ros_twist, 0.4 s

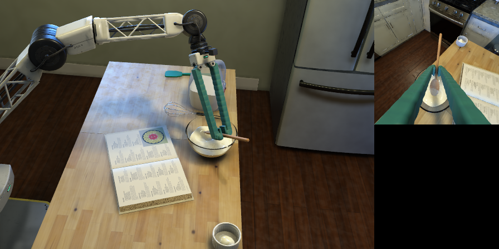R 1164 68 133, 33 -46 -83, -82 -58 -1, 9. Camera 1120 -1105 1128, -6 77 -64, 99 10 3

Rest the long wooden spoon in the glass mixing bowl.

twist: {linear: {x: -0.021, y: 0.033, z: -0.092}, angular: {x: 0.18, y: 0.12, z: 0.01}}
gripper: {position: 0.000}
